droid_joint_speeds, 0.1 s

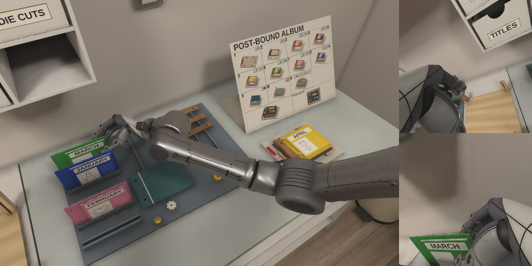R joints 27 9 -13 74 24 -29 55, 805 -121 872, 40 75 -53, 91 -41 11, 24, tips 15 30 134, 25 71 135, 6 71 135, -11 71 131. L joints 64 64 -48 117 58 -85 63, 673 252 1166, 0 0 -100, -100 0 0, 104, tips 9 10 133, 25 -112 135, 7 -113 135, -11 -113 131. Torso joints 788. Base. Camera 280 118 1473, 40 -54 -74, -81 -59 0

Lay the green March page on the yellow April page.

[0.00, 0.00, 0.00, 0.00, 0.00, 0.00, 0.00, 0.79, 0.003, 0.015, -0.003, 0.000, -0.015, -0.001, 0.000, -0.020, 0.000, 0.000, -0.010, 0.000, 0.00, 0.00, 0.00, 0.00, 0.00, 0.00, 0.00, 0.00, 0.000, 0.000, 0.000, 0.000, 0.000, 0.000, 0.000, 0.000, 0.000, 0.000, 0.000, 0.000, 0.000, 0.000, 0.000, 0.00]
